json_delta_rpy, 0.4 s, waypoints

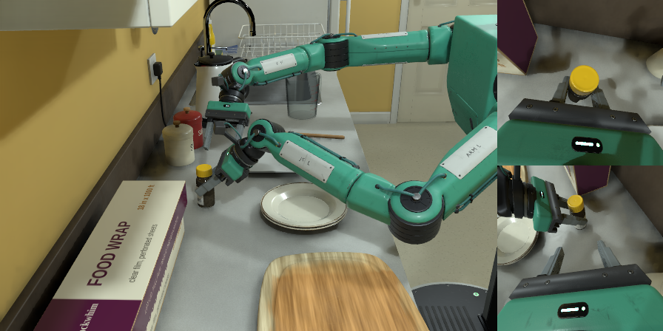R 789 114 105, 16 72 -68, 98 -21 1, 68. L 824 235 53, 76 -4 -64, -6 -100 0, 41. Camera 630 1330 642, 7 -90 -44, -100 -6 -3

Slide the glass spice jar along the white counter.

{"right": {"position": {"x": -0.2, "y": 0.0, "z": 0.3}}, "left": {"position": {"x": 0.5, "y": 0.2, "z": -0.4}, "grip": 0.57}}
